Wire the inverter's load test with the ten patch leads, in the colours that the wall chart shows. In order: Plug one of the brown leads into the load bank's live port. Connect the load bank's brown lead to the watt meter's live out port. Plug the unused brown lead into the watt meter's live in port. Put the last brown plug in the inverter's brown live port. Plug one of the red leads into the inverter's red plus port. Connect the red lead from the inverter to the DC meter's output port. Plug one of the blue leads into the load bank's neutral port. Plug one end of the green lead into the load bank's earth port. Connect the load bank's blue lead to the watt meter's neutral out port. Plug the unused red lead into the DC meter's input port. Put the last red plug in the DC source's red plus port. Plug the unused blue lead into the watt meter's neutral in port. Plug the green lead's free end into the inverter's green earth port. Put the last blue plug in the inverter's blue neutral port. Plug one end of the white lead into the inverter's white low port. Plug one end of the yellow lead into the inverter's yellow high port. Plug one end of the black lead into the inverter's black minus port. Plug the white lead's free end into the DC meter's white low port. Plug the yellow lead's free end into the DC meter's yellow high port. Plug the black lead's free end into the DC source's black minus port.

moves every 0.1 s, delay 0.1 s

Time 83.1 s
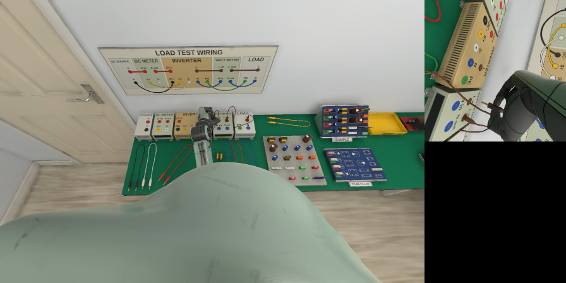C562 R509686395571546554436507577000t522545628i525567631m508555575r486552567e503665257 E515561

R515502526513506493500
R509509516511504495500
R503514507508503496500
R500511501504501498500
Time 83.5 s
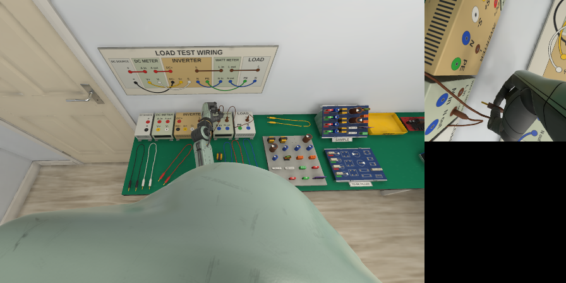C562 R513689401577533555442501581000t522545628i525567631m508555575r486552567e502664261 E515561

R499504500502500499500
Rt503518490i504481487
Rt503514492i504484489m500500499r500501499
Rt502510495i502488492r500501498
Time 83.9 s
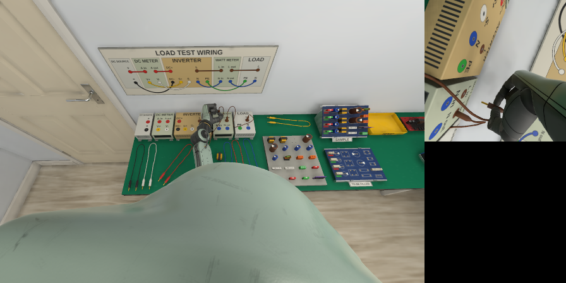C562 R512690401577531555442500581000t523544628i525567631m508555575r486552567e502664261 E515561

Rt502508496i502490494r500500499
hold
Rm500500501
hold
R500502500
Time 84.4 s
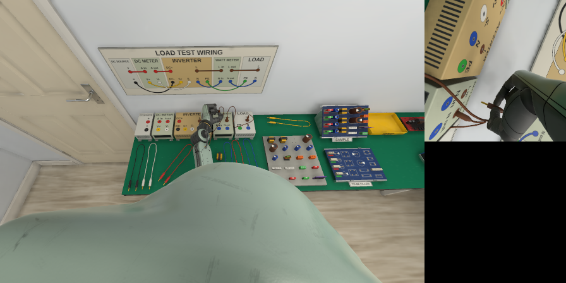C562 R512690401577532555442500581000t523544628i525567631m508555575r486552566e502664261 E515561

R500509500499500501500
R500516500499500502500
R501519500499500502500
R501518500498499502500
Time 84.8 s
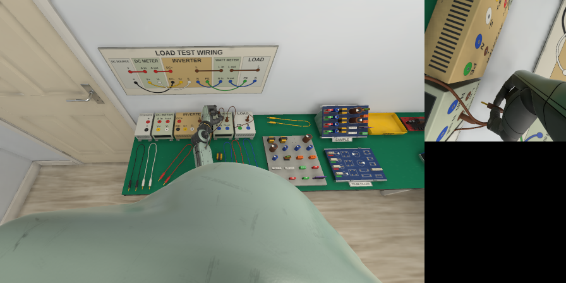C562 R512696401576534555442500581000t523544628i525567631m508555575r486552566e502664261 E515561

R500514500
R500510500500500501500
R500506500
R500505499
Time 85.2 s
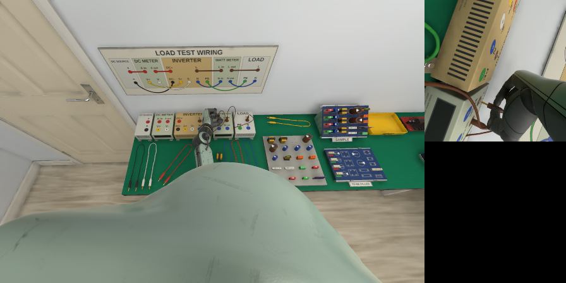C562 R512701401576536555441500581000t523544628i525567631m508555575r486552566e502664262 E515561

R500504500
R500503500
R500503500
R500504499
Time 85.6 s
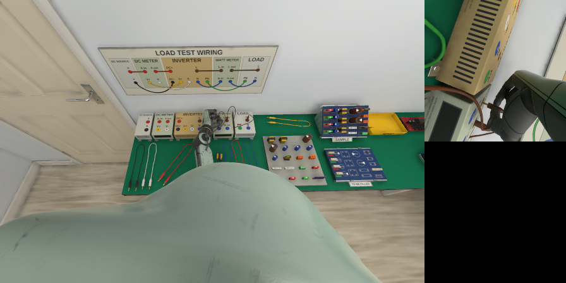C562 R512702401576536555441499581000t523544628i525567631m508555575r486552566e502664262 E515561

hold
Rt502511495i503488492r500500501
Rt502513494i503486491
Rt503515492i503484489
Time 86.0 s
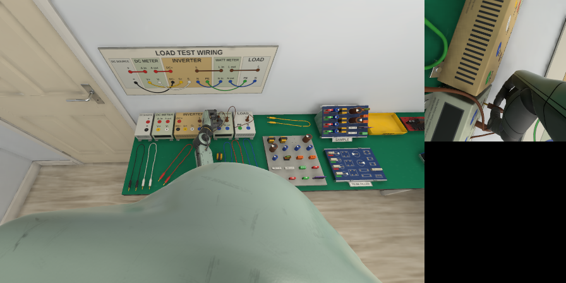C562 R512702401575536555441499581000t523544628i526568631m508555575r486552567e502664262 E515561

Rt503518490i502481486
Rt504519489i504480485
Rt504520489i504479485
R500501500i505479485
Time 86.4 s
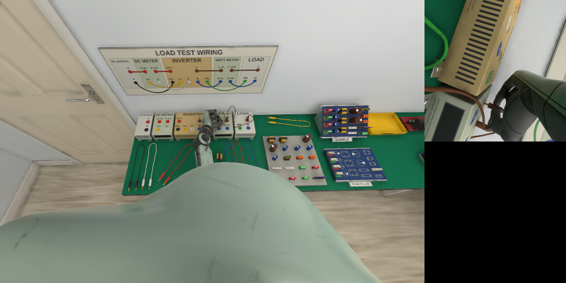C562 R512703401576536555441499581000t522545628i525567631m508555575r486552567e502664262 E515561

hold
hold
hold
hold
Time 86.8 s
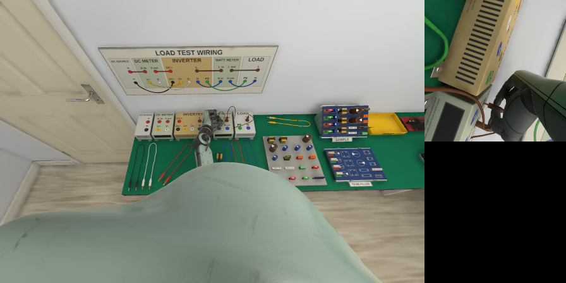C562 R512703401576536555441499581000t522545628i525567631m508555575r486552567e502664262 E515561

hold
R500502499t505521487i506478483
R501503499t505523486i506476482
R501504498
R501505498
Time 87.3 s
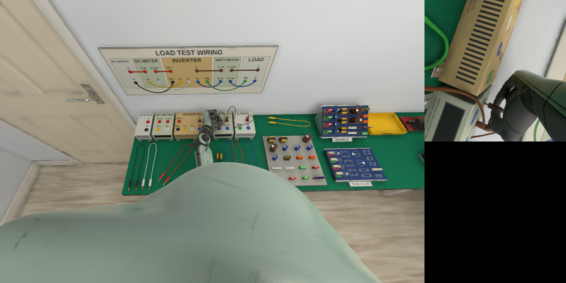C562 R513703401576535555441499581000t522545628i525567631m508555575r486552567e502664262 E515561

R501508498
R501510498
R501509497
R501511496
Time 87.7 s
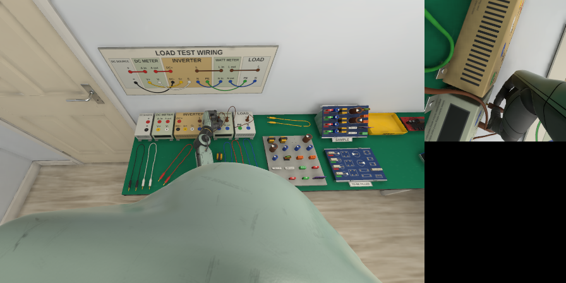C562 R513704401575535555441499581000t522545628i524568631m508555575r486552567e502664262 E515561

R501513497
R502514496
R502512497t505523485i506476483
hold
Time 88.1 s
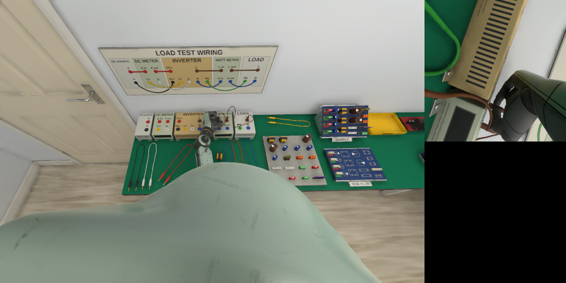C562 R513706401575535556441498581000t521546628i524568631m508555575r486552567e502664263 E515561

hold
R501505498499500500500t503512493i503487492
R500501499t501500500i500499500
R500500499t500499500i499500500
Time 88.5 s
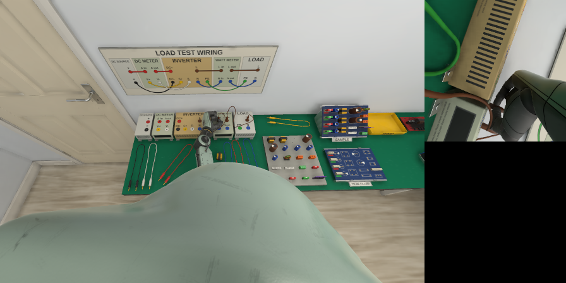C562 R512706401575536556441498581000t521546628i525568631m508555575r486552567e502664263 E515561

Ri499501500
Rt500499500
Rt500498500i500501500
Rt500496500i500504499
R500500500t500497500
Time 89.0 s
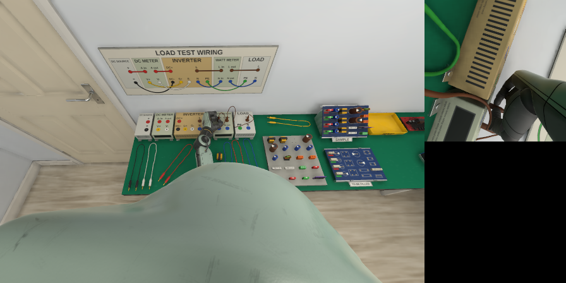C562 R512706400575536555441499581001t521543628i524571631m508555575r486552567e502664262 E515561

R498499499
R494497496m500499506r500498505
R490494492t501499500m500499507r500496508
R486490489i500499500m500500507r500497508
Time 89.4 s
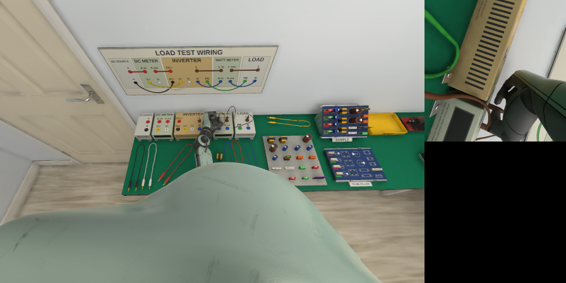C562 R511705399575536555441499581004t521541628i524574631m508554579r486551570e502664260 E515561

R484483488498499502500t501499501m500500507r500499507
R484479488495498504500m500499506
R488480489492497506500m500500503r500500503
R491483491490497507500m500500502
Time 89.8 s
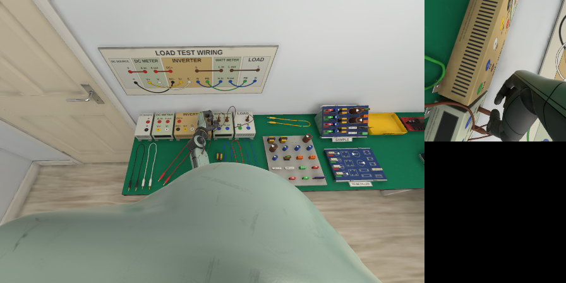C562 R504698394572542555439501580004t522540629i524573631m508553587r486549578e502665256 E515561

R491485491489497508500m500500502
R490483489488496509500
R490482487487495510500
R490483485486495510500
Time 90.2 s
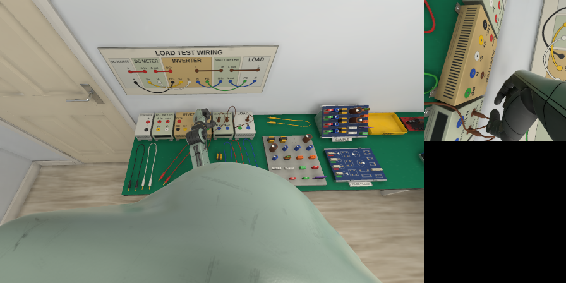C562 R498690388561562549433506574004t522539629i524573631m508553589r486548579e502665256 E515561

R489486483485495510500
R489488482485495510500
R489491481486496510500
R490493480486496510500
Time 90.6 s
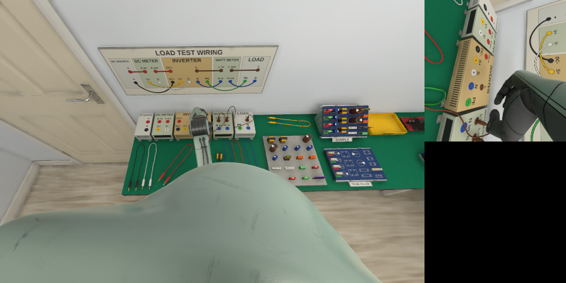C562 R493686380548578540426511567004t522539629i524573631m508553589r486548579e502664260 E515561

R490495480485496510500
R490497480485496510500
R490500479485496510500
R490501479485496510500
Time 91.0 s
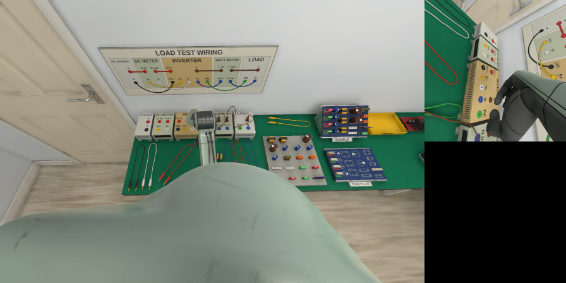C562 R487684370533591526420512558004t522539629i524573631m508553589r486548579e503664265 E515561

R490502479485496510500
R490504479485496510500
R490505479485496510500
R490507479485496510500
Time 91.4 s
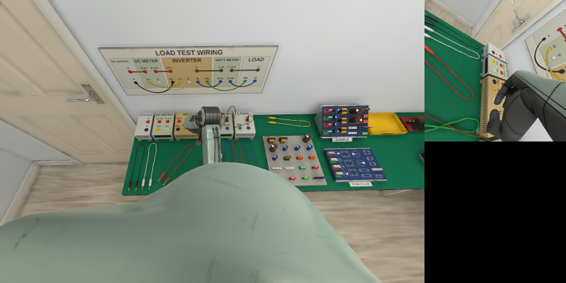C562 R481686358515599505413511548004t522539629i524573631m508553589r486548579e504663268 E515561

R491508479485496510500
R491509479485496510500
R490510480485496510500
R490511481485496510500
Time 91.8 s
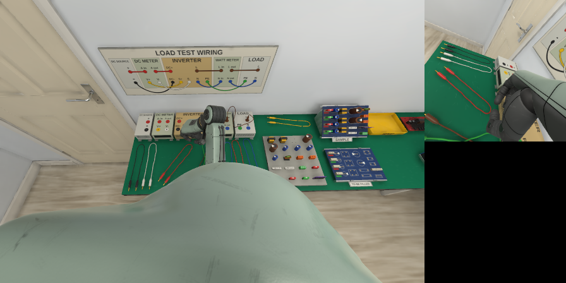C562 R476689349502599486409508541004t522539629i524573631m508553589r486548579e505663270 E515561

R491512482486496510500
R492512484488496509500
R494511487490497507500
R496510492493498505500
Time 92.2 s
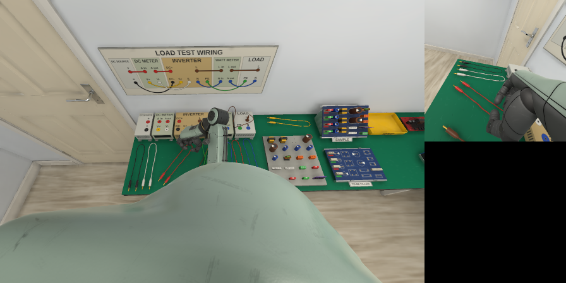C562 R471695340489593465406501533004t522539629i524573631m508553589r486548579e505662271 E515561

R498508496496498503500
R499504498498499502500
hold
hold
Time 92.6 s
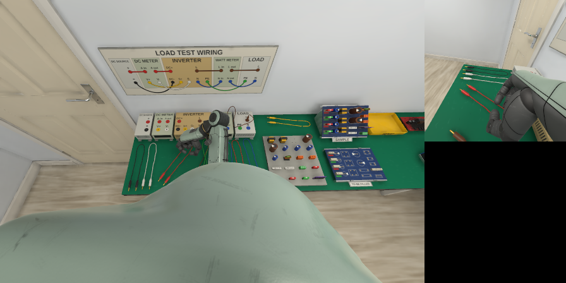C562 R470697338486591461405499531004t522539629i524573631m508553589r486548579e505662271 E515561

R504506490499501498500
R508514479499502497500
R510522471499503495500
R512528466498504494500
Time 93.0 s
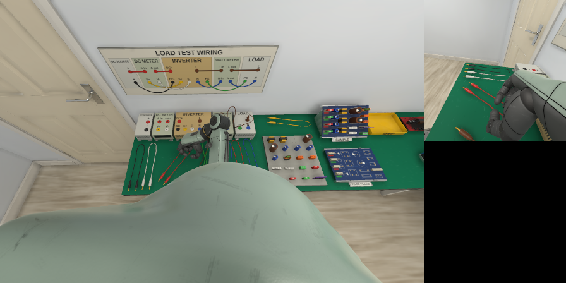C562 R473701332489591460406503534004t522540629i524573631m508553589r486548579e505664262 E515561

R511531470498504494500
R508532477498504495500
R505530486499503495500
R503526493499502496500
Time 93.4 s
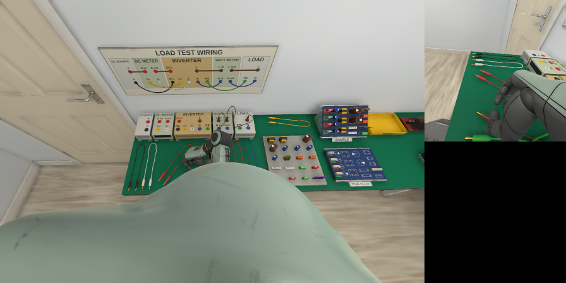C562 R477715320494591458409512539004t522539629i524573631m508553589r486548579e505665250 E515561

R501519498
R501514499
R500509500
R499506500
